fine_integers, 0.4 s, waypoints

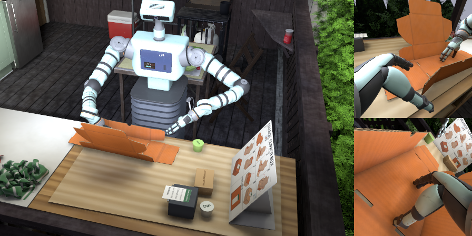R 556 -109 22, 1 2 -100, -2 100 2, 81, tips 14 -7 103, 18 89 104, 3 90 105. L 449 185 106, -12 -75 -65, -99 17 -1, 81, tips 12 11 103, 17 -88 105, 3 -89 105. Base. Camera 2029 529 1263, -81 -16 -56, -22 97 4
55582,-10936,2211,-312,31290,312,8060,1393,-677,10283,1785,8906,10425,345,8956,10500,44872,18480,10575,15400,-18307,7234,8060,1238,1067,10304,1743,-8793,10462,329,-8945,10511,0,0,0

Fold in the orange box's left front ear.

56152,-8291,913,-898,31354,-238,7965,1525,-584,10344,1784,8895,10429,-62,8334,10723,44141,20677,10374,15862,-17960,7426,8060,1240,1077,10301,1759,-8965,10386,318,-8934,10502,-4,-2,-505
